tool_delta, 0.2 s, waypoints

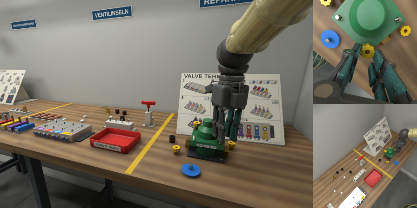R 203 208 426, 0 100 0, 98 1 19, 26. Base. Camera 321, 0 26 96, 100 1 0

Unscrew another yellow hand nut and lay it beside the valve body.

R502507500500500449490 B500500500
